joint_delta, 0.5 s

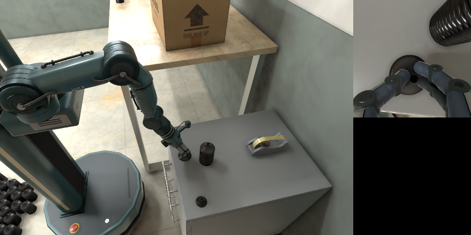R joints 74 -79 76 98 -159 21 -124, 497 -126 34, 45 -9 -89, 25 -94 22, 6, tips 0 -10 123, 10 9 123, -10 11 124. Torso joints 613. Camera 393 -600 739, 11 68 -72, 98 -20 -4

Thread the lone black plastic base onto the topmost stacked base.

R500500493505502498498494t500505498i500497499m500497498
